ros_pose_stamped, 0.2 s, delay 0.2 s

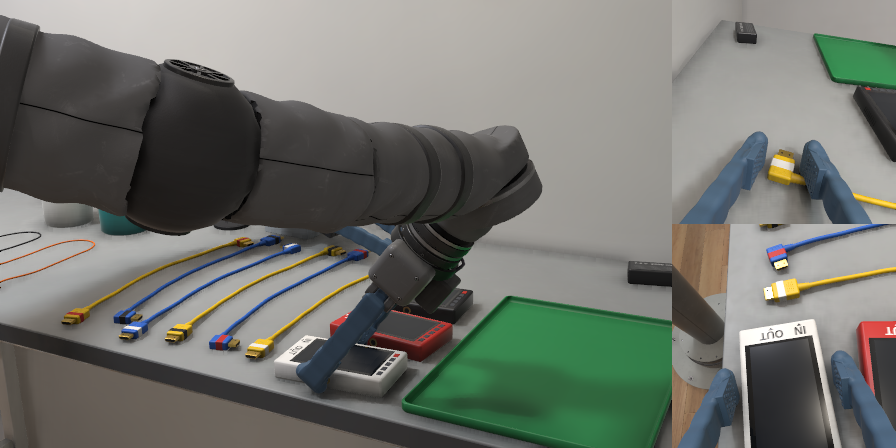R 555 9 822, -46 41 -79, 67 74 0, 82. L 749 311 821, 58 -73 -37, -78 -62 0, 30. Camera 341 -748 1184, 27 92 -27, 96 -28 -3
right_pose: {position: {x: 0.5550, y: 0.0090, z: 0.8217}, orientation: {x: -0.340, y: -0.883, z: -0.115, w: 0.303}}
right_gripper: {position: 0.0820}
left_pose: {position: {x: 0.7490, y: 0.3111, z: 0.8206}, orientation: {x: 0.747, y: -0.360, z: 0.504, w: 0.244}}
left_gripper: {position: 0.0300}

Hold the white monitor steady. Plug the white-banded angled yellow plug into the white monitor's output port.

right_pose: {position: {x: 0.5550, y: 0.0089, z: 0.8216}, orientation: {x: -0.340, y: -0.883, z: -0.115, w: 0.303}}
right_gripper: {position: 0.0609}
left_pose: {position: {x: 0.7490, y: 0.3113, z: 0.8207}, orientation: {x: 0.747, y: -0.360, z: 0.503, w: 0.244}}
left_gripper: {position: 0.0000}
